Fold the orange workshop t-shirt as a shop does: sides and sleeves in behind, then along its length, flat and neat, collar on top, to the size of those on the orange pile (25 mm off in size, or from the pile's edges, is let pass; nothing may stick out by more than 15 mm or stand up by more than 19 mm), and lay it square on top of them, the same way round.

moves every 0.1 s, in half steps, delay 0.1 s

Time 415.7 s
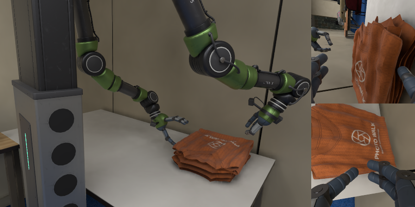C514 R599579462477574563552455572014t500484646i512515647m488515646e541510413 L532601499577531444475595518124t500571646i512430647m488430647e432521486

L472442488508500511500m500498499
L480432481513500518500
L485428477519500525500
L489428477521500530500
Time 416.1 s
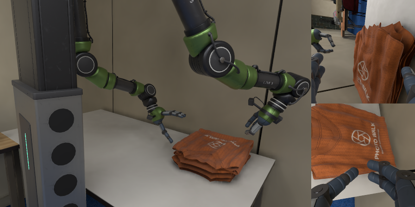C514 R598579462477574563552455572014t500484646i512515647m488515646e541510413 L527593498575537446469593522126t500576646i512425647m488427647e424522480

L493432479522500531500
L496434480522500531500
L497438479522500531500
L500440478523500534500
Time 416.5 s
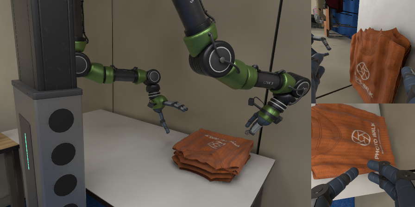C514 R599579462477574563552455572014t500484646i512515647m488515646e541510413 L526582494567557452454582533126t500576646i512425647m488426646e420522478

L503442477522500533500
L504444478521500530500
L505450480519500525500
L502464483514502521500
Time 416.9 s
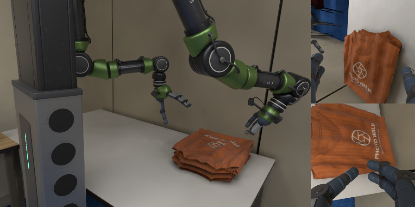C514 R599579462477574563552455572014t500484646i512515647m488515646e541510413 L526572491555574461439567543126t500576646i512426647m488426646e423522480

L501476489509502513500
L499486493
L499492497503500504500
hold
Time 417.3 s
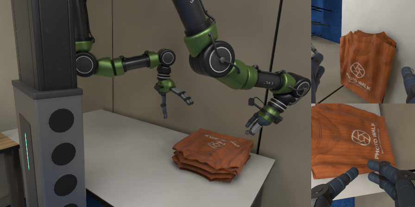C514 R599579462477574563552455572014t500484646i512515647m488515646e541510413 L527568489547582466434558547126t500576646i512426647m488426646e428522481

L497500501500500500500
hold
hold
Rt500492500i500508500m500508500
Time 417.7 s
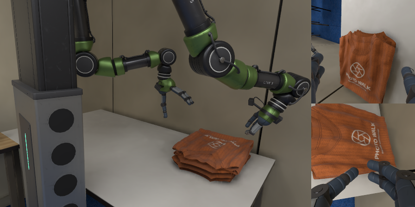C514 R599579462477574563552455572014t500484646i512515647m488515646e541510413 L527568489546582467433557548126t500576646i512426647m488426646e428522481

Rt500483500i500517500m500517500 L496498498
R495496497499500497500t500476500i500524500m500524500
R494496495t500473500i500527500m500528500
R492494494502502496500t500472500i500528500m500529500
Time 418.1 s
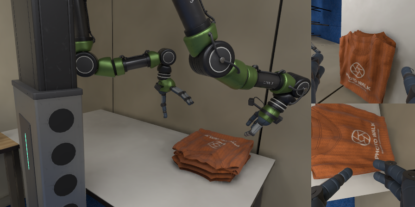C514 R599579462477574563552455572042t500469646i512529647m488529647e541510413 L527568489547582466433557547126t500576646i512426647m488426646e428522481

R490494493503502495500t500472500i500529500m500528500
R488492492503502495500t500472499i500528499m500528499
R488492492503502495500t500481499i500517500
R488492492503502495500i500511499m500511499
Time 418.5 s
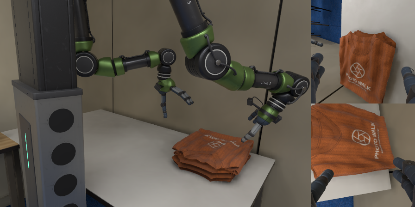C514 R598579461479574564551453572110t500435647i512563648m488563647e537512411 L526568489547582466433557547126t500576646i512426647m488426646e428522481

R489492490501502494500
R489492490501502494500t500499500
R489492490502502492500
R489490490504502493500
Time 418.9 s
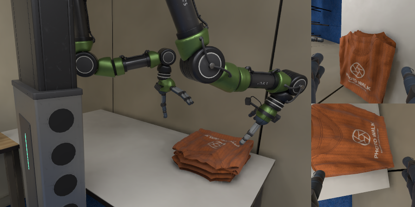C514 R596578459483574565551451571126t500425645i512574647m488574646e533514410 L526568489547582466433557547126t500576646i512426647m488426646e428522481

R487492491503502495500
R488490492503502495500
R488492492503502495500
R489492490504502493500
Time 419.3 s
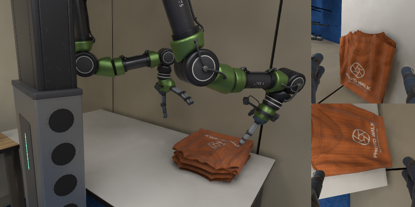C514 R595576458486574566550448569126t500425645i512574647m488574646e529516408 L526568489547582466433557547126t500576646i512426647m488426646e428522481

R489492490
R487492489503502495500
R489490490503502495500
R488492492501502494500
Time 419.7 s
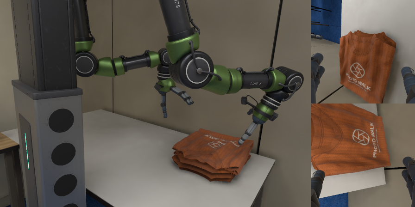C514 R593575457489573567549445568126t500425645i512574647m488574646e525517406 L526568489547582466433557547126t500576646i512426647m488426646e428522481

R490492493501502494500
R492494494503502495500
R492496494502502496500
hold
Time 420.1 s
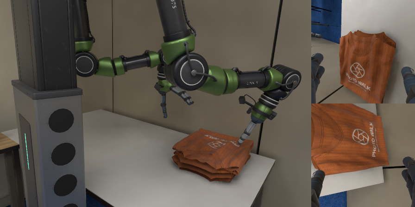C514 R592574455492573568548443567126t500425645i512574647m488574646e522518405 L526568489547582466433557547126t500576646i512426647m488426646e428522481

R495496497501500498500
R496498498501500498500
hold
hold
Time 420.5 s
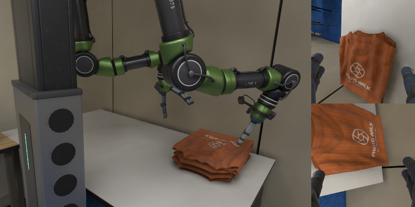C514 R592574455493573569547442566126t500425645i512574647m488574646e520519405 L526568489547582466433557547126t500576646i512426647m488426646e428522481

R497496501
R497490501e502492501 L497492501e502492501
R497484501e502484501 L497484501e502486501
R498480499e502482501 L497480501e502482501
hold
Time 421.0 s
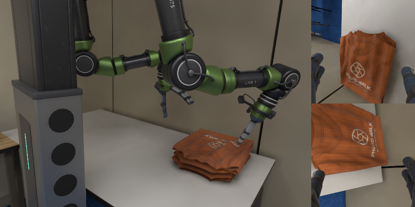C514 R592573455494572569547442566126t500425645i512574647m488574646e520518405 L526567489547582466433557547126t500576646i512426647m488426646e428521481

hold
hold
L498500499
hold
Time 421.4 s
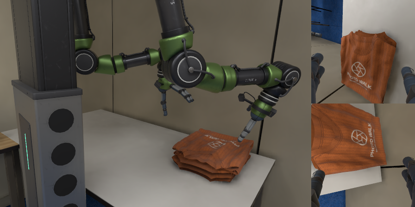C514 R592571455494572569547442566126t500425645i512574647m488574646e520516405 L526565489547582466433557547126t500576646i512426647m488426646e428519481

hold
hold
hold
hold
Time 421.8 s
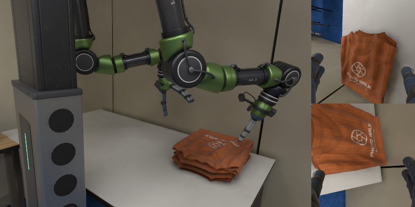C514 R592571455494572569547442566126t500425645i512574647m488574646e520516405 L527565489547582466433557547126t500576646i512426647m488426646e428519481

hold
hold
hold
hold
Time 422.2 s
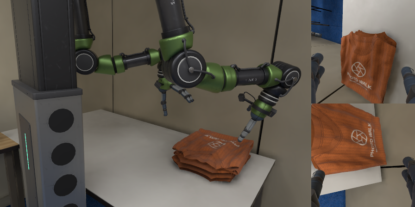C514 R592571455494572569547442566126t500425645i512574647m488574646e520516405 L527565489547582466433557547126t500576646i512426647m488426646e428519481

done
